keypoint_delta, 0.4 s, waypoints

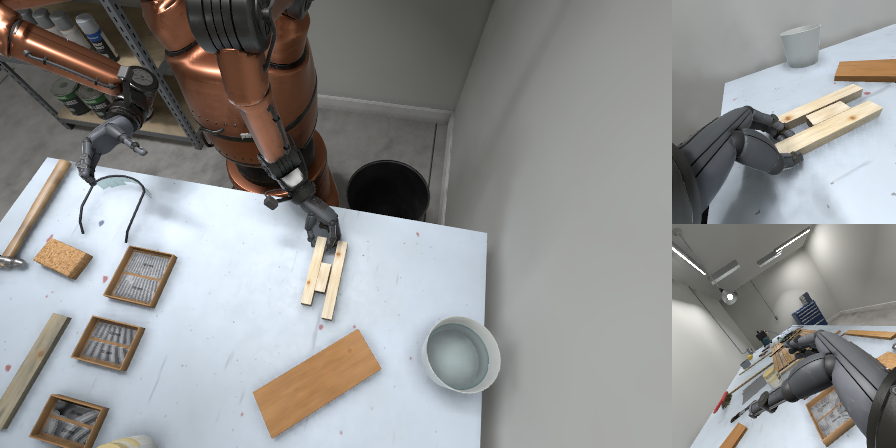R -426 489 379, 58 1 -81, -81 -12 -58, 81, tips 13 -10 103, 18 89 104, 3 90 105, -11 90 102. L -69 733 314, -11 82 -57, -98 1 20, 19, tips 13 -23 104, 20 -54 105, 5 -54 105, -8 -36 47. Camera 749, -4 89 45, 100 5 0

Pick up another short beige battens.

R500500500 L500501500481500505518500497t500509500i501489500m500488500r500501505
